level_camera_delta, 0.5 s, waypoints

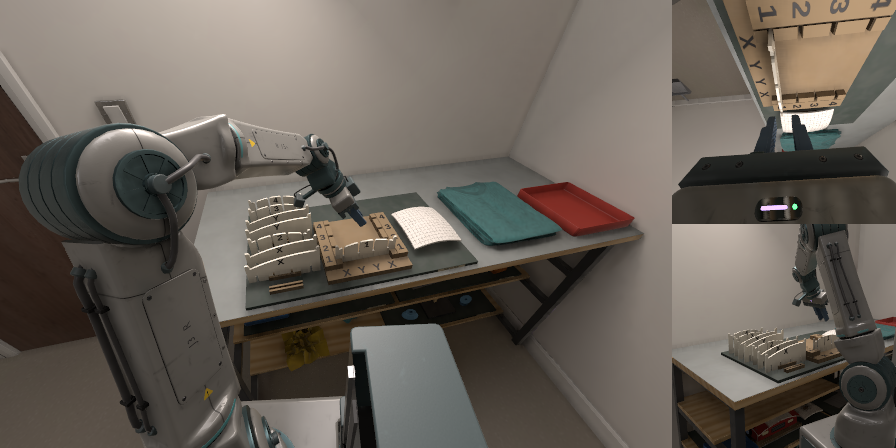R 61 415 533, 53 84 13, -24 0 97, 22. Base. Head -93 39. Camera 591, 0 63 77, 100 0 0

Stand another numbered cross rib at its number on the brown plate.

R309492526502500491500 B500500500
